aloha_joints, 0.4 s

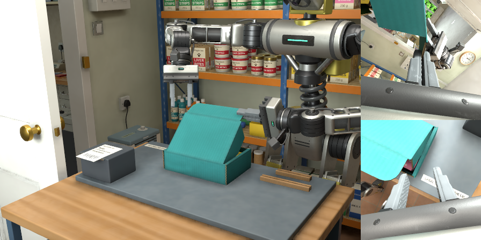R joints 95 59 -93 112 -92 66 6, 474 -191 1053, 32 28 -90, 73 -68 4, 41. L joints 47 49 -69 105 -19 28 11, 428 15 1046, 17 -99 -1, 38 6 92, 2. Torso joints 472. Base. Camera 1377 749 1390, -66 -69 -29, -71 70 -4
[0.812, 0.863, -1.208, 1.841, -0.340, 0.496, 0.192, 0.02, 1.661, 1.035, -1.624, 1.959, -1.608, 1.145, 0.110, 0.37, 0.472, 0.000, 0.000, 0.000]

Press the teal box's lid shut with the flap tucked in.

[0.625, 0.807, -1.046, 1.814, -0.539, 0.543, -0.349, 0.00, 1.716, 0.782, -1.647, 1.796, -1.498, 1.350, -0.310, 0.96, 0.470, 0.000, 0.000, 0.000]
